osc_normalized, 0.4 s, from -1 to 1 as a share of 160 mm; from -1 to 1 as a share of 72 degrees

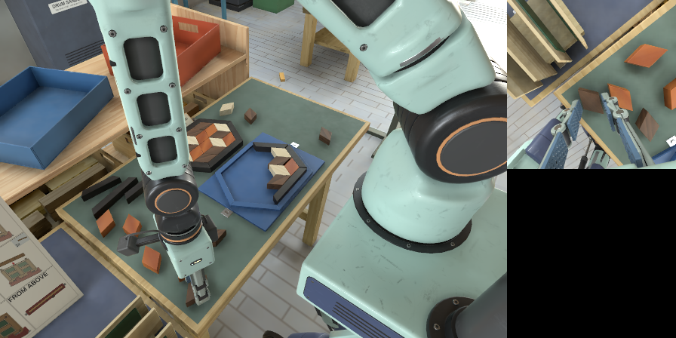R 286 189 748, -1 1 -100, 93 -38 -1, 39. Base. Camera 28 350 1343, 43 -56 -71, -79 -61 0

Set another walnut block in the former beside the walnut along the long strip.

[0.000, 0.000, 0.000, 0.000, 0.000, 0.000, 0.56, 0.000, 0.000, 0.000]
